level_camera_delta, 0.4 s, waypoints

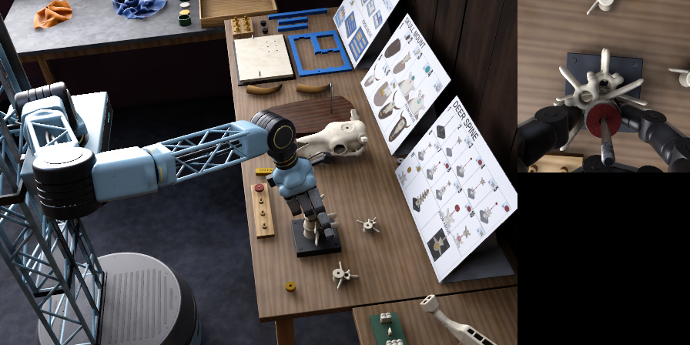R 51 1064 1026, 30 95 3, 13 -1 -99, 33, tips 0 -33 176, 30 125 157, 0 23 178, -30 -25 119. Base. Camera 2041, -5 67 74, 100 8 0

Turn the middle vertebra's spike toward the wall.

R500499502500522500485t500505499i500502497m500488496r500500501 B500500500
